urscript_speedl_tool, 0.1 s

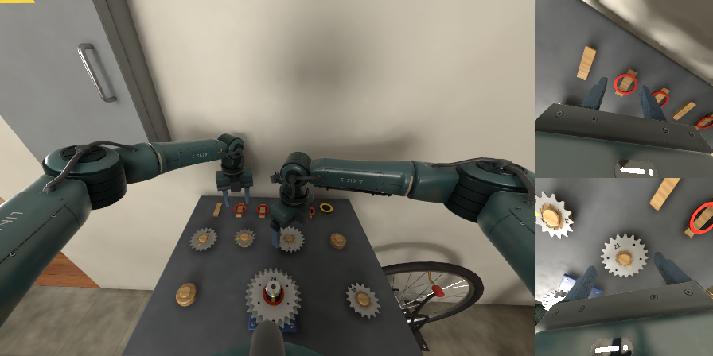R 63 427 339, 0 100 0, 73 0 68, 100. L -103 438 476, 0 100 0, 97 0 23, 57. Base. Head 0 35. Camera 480, 0 58 81, 100 0 0

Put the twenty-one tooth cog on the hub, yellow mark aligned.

speedl(in_tool([0.001, 0.002, 0.056, 0.00, 0.00, 0.00]), a=5) # right
rq_move(24) # right
speedl(in_tool([0.000, 0.000, 0.000, 0.00, 0.00, 0.00]), a=5) # left
rq_move(124) # left
set_base([0.000, 0.000, 0.00])
set_head([0.00, 0.00])
